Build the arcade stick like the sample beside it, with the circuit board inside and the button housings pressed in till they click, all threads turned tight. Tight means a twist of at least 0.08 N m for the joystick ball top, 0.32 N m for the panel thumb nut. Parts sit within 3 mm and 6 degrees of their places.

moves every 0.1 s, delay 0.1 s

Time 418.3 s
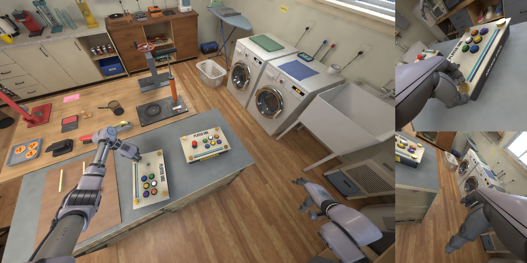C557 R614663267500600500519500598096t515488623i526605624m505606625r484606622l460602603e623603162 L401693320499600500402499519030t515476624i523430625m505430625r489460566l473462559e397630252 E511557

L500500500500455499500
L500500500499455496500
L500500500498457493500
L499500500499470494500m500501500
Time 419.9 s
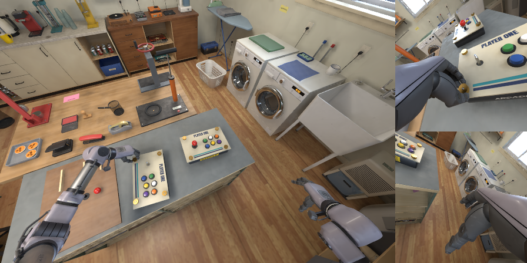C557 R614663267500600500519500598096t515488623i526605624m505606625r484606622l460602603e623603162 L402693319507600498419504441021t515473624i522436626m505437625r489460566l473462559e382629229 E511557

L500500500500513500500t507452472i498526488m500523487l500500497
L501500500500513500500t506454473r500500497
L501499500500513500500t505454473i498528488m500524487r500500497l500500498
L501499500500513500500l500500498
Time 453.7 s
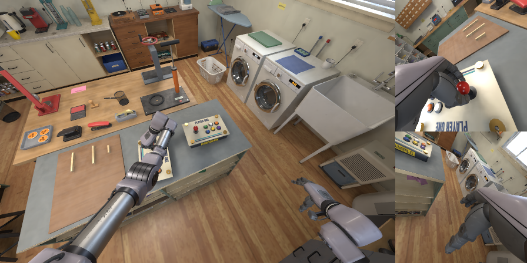C557 R616664271500600500519500598096t515488623i526605624m505606625r484606622l460602603e624604166 L426686347500600500588500548030t515477625i522432626m505432625r489460566l473462560e451625279 E511557

L501500500500551500500t501488498i500505499m500502499r500500499l500500499
L500500500500553500500t502482496i499510497m500505497r500500497l500500497
L500500500501552500500t502479495i499513497m500509497
L500499500501553500500t502481495i499513496r500500497
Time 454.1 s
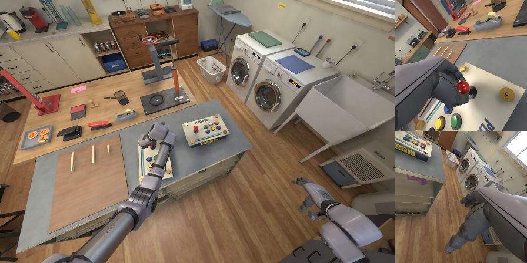C557 R616664271500600500519500598096t515488623i526605624m505606625r484606622l460602603e624604166 L427686347501600499597499477027t515475624i522433626m505434625r489460565l473462558e448642259 E511557

L500499500501553500500r500500497l500500498
L500499500500551500500l500500498
L500499500500551500500i499513496r500500497l500500498
L500499500500553499500r500499497l500500498
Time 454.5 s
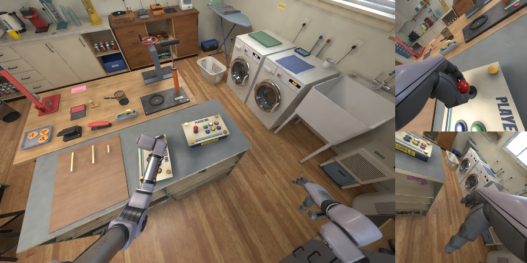C557 R616664271500600500519500598096t515488623i526605624m505606625r484606622l460602603e624604166 L426686347500600499555499416026t515474624i522433626m505435625r489460561l473462556e438649245 E511557

L500499500501552499500
L500499500500552499500r500499498l500499498
L500499501500552499500
L500499501500552499500
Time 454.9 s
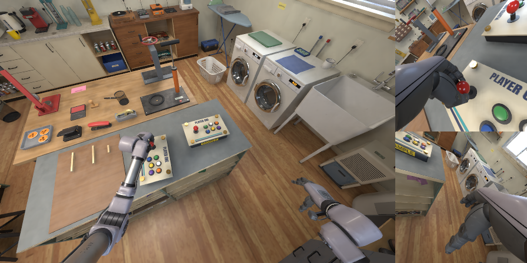C557 R616664271500600500519500598096t515488623i526605624m505606625r484606622l460602603e624604166 L426686346499600500473499404026t514475624i522433626m505435625r488459557l473462553e417646244 E511557

L500499500499552499500r500499499l500499499
L500499500499552499500
L500499501499552498500
L500499501499553499500r500499499l500499499
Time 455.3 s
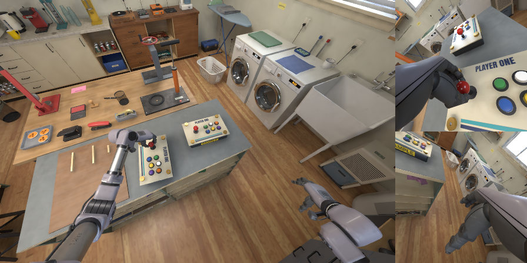C557 R616664271500600500520500598096t515488623i526605624m505606625r484606622l460602603e624604166 L426686346499600500420499441026t514475624i522433625m505435625r488458556l472461552e411639254 E511557

L500499501499550499500
L501499500499540499500
L500499499499529500500
L500499499499522500500
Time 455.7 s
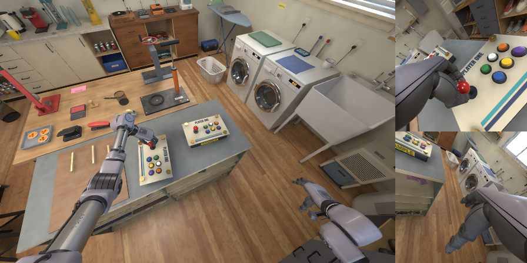C557 R616664271500600500520500598096t515488623i526605624m505606625r484606622l460602603e624604166 L426686347500600501400500506026t514475624i522433625m505435625r488457556l472460551e418626274 E511557

L500499500499521500500
L501499500499519500500t502487497i499510497m500505498
L501499499499512501500t502485496i499511497
Lt503483496i499512497m500506498
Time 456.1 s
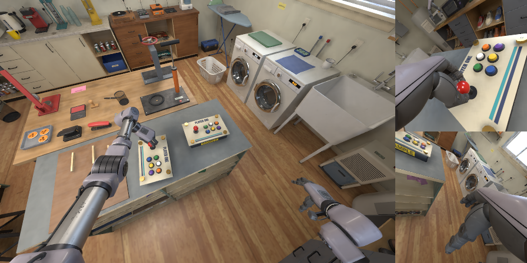C557 R616664271500600500520500598096t515488623i526605624m505606625r484606622l460602603e624604166 L427686347501600500407501538026t515475624i522433625m505435625r488457556l472460551e427610289 E511557

L500499499500501500500t502485496i499511497
L500499500t502487497i499510497m500504498
hold
hold
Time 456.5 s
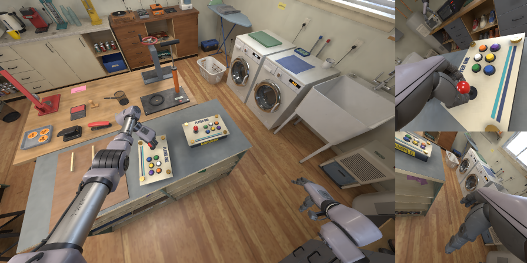C557 R616664271500600500520500598096t515488623i526605624m505606625r484606622l460602603e624604166 L427686347500600500408500540026t515475624i522433626m505435625r488457556l472460551e427610289 E511557

L500499500500498500500t501490498i499507498m500503499
L500499500500497500500t500497500i500502500m500501500
L500499500500497500500t500501500i500499500m500499500
L500498501500496500500
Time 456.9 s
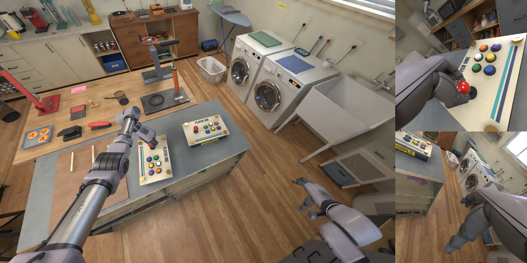C557 R616664271500600500520500598096t515488623i526605624m505606625r484606622l460602603e624604166 L427686346500600500407500538027t515476624i522433626m505435625r488457556l472460551e426613287 E511557

L499499501500486500500t500501500i500499500m500499500
L499500500500476500500i500499500m500499500
L499500498500471500500t500503500i500497500m500497500
L500500499500464499500t500504500i501494500m500493500r500501503l500501503
